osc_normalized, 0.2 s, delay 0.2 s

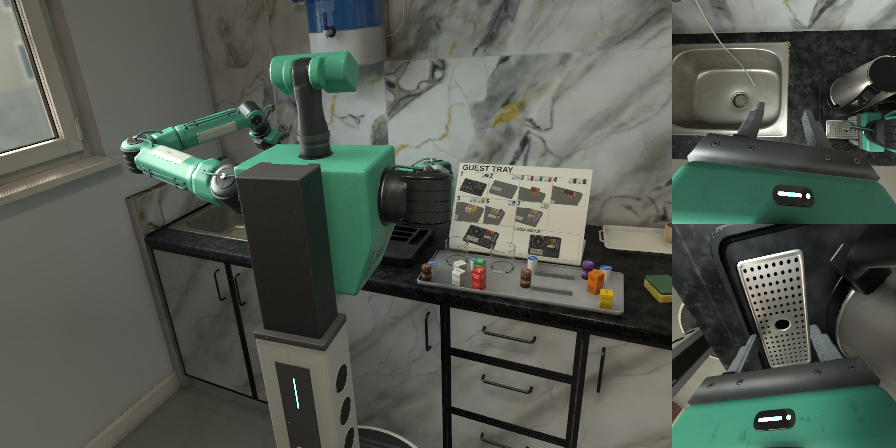R 528 182 44, 0 -2 -100, 100 -9 0, 74. L 581 432 345, 59 -1 -81, -22 -96 -15, 56. Base. Camera -943 -517 804, 83 40 -39, 40 -91 -10

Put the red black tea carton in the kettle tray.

[-0.002, -0.002, 0.067, 0.000, 0.000, 0.000, -0.35, 0.000, 0.000, 0.000, 0.000, 0.000, 0.000, -0.03, 0.000, 0.000, 0.000]
